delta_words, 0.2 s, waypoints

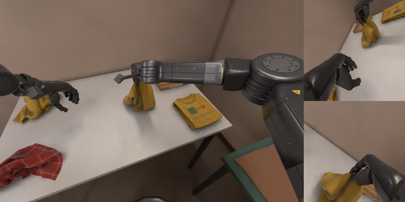R -74 382 504, -12 94 32, -33 -34 88, 0, tips 13 41 124, 23 51 126, 7 54 127, -13 47 122, -28 49 109. L -328 385 348, 0 100 0, -42 0 -91, 32, tips 15 -23 124, 21 -70 125, 4 -71 125, -13 -71 121, -28 -73 109. Base. Head 0 42. Camera 1348, 0 72 69, 100 0 0

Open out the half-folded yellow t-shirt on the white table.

R right 8 down 24 near 22 tipaway 1t509538476i496475487m498485491r500501500l500501500 L right 0 cw 1 open 1t500500500m500499500l500500500 B500500500 E499500
